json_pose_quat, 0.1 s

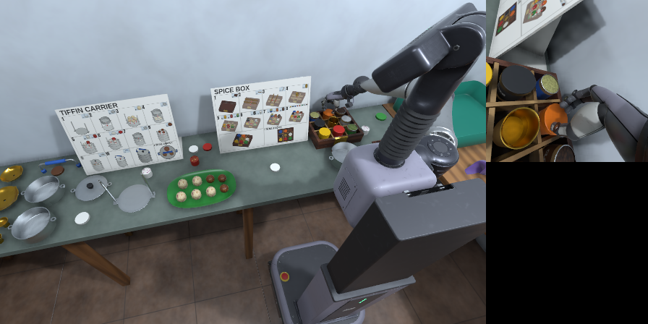R 612 -178 85, 0 0 -100, 76 65 0, 27, tips 13 19 105, 20 59 105, 5 59 105, -8 33 55. Base. Camera -267 401 916, 62 -11 -78, -20 -98 -2
{"arm": {"position": [0.612, -0.178, 0.085], "rotation": [0.001, 0.421, 0.907, 0.000], "gripper": 0.027, "thumb": [0.013, 0.019, 0.105], "index": [0.020, 0.059, 0.105], "middle": [0.005, 0.059, 0.105], "ring": [-0.008, 0.033, 0.055]}, "base": [0.000, 0.000, 0.000]}

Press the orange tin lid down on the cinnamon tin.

{"arm": {"position": [0.612, -0.178, 0.077], "gripper": 0.028, "index": [0.020, 0.060, 0.105]}}
